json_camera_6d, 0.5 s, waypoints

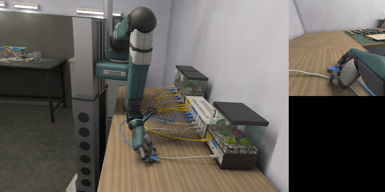R 32 246 732, 57 82 2, -39 30 -87, 4, tips 19 32 108, 18 57 111, 6 45 63. Base. Camera 491, 8 -93 -35
{"arm": {"position": [0.032, 0.246, 0.732], "rotation": [0.723, -0.486, -0.491, -0.392, 0.297, -0.871], "gripper": 0.004, "thumb": [0.019, 0.032, 0.108], "index": [0.018, 0.057, 0.111], "middle": [0.006, 0.045, 0.063]}, "base": [0.000, 0.000, 0.000]}

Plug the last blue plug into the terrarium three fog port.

{"arm": {"position": [0.080, 0.216, 0.745], "rotation": [0.768, -0.502, -0.398, -0.272, 0.307, -0.912], "gripper": 0.000, "thumb": [0.019, 0.044, 0.101], "index": [0.022, 0.040, 0.100], "middle": [0.006, 0.046, 0.062]}, "base": [0.000, 0.000, 0.000]}
